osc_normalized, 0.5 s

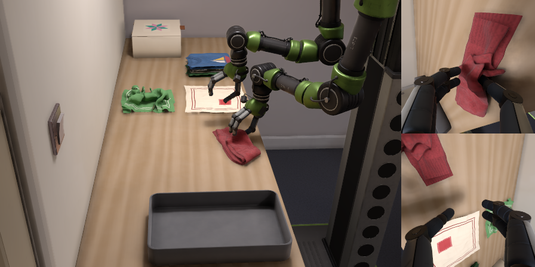R 420 -234 127, 52 0 -85, 85 1 52, 50, tips 0 -34 145, 12 33 146, -12 33 146. L 364 -84 47, 60 30 -74, -66 -33 -67, 27, tips 0 23 146, 12 -21 147, -12 -21 147. Base. Camera 612 1371 914, -7 -86 -51, -100 7 1

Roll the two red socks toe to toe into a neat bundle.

[0.000, 0.000, 0.000, 0.000, 0.000, 0.000, 0.19, 0.000, 0.000, 0.000, 0.000, 0.000, 0.000, 0.000, 0.000, 0.000, -0.122, 0.073, 0.183, -0.098, 0.132, -0.246, 0.20, 0.000, 0.061, 0.000, 0.000, -0.062, -0.001, 0.000, -0.063, 0.000, 0.000, 0.000, 0.000]
